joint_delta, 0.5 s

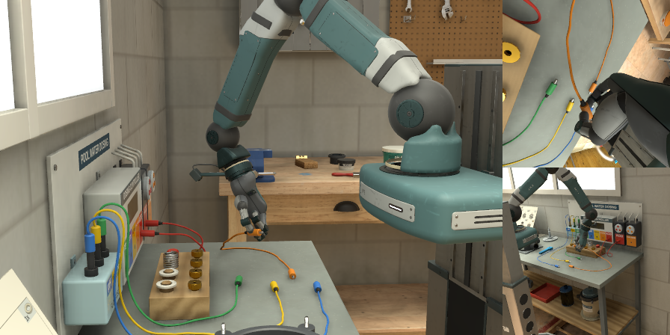R joints 49 42 110 58 72, 308 -231 103, 6 80 -59, -64 -43 -64, 3, tips 18 34 106, 18 59 107, 6 45 63. Torso joints 757. Base. Camera 595 979 463, -22 -96 -17, -97 23 0

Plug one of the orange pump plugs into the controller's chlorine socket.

R478477480461198497t500504498i501495497m500500500 B500500500
